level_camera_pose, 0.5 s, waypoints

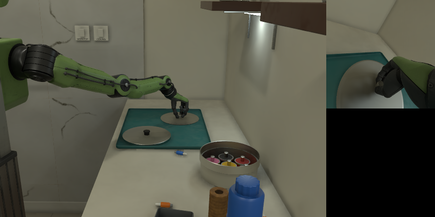R 89 562 1614, 5 100 3, 84 -6 54, 11, tips 15 33 124, 24 58 126, 6 60 125, -10 40 65. Base. Camera 585, 0 31 95, 100 -1 0
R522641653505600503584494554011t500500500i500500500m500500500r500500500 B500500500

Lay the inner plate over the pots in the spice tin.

R522624652505600503587495549000t502520493i498490496m500490496r500500494
